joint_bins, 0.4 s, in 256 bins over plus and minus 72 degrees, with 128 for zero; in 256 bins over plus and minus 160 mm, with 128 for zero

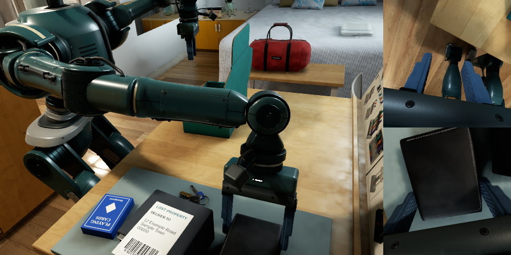R joints 93 35 -107 35 -94 87 -76, 601 -479 42, -6 -30 -95, -97 23 -1, 87. L joints 111 61 -98 122 -75 94 -119, 369 236 136, 0 0 -100, -1 -100 0, 44. Torso joints 346. Base. Camera 588 -812 450, -20 84 -51, 98 18 -8

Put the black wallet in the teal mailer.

147 141 129 164 126 141 132 178 128 128 128 128 128 128 128 101 128 128 128 128
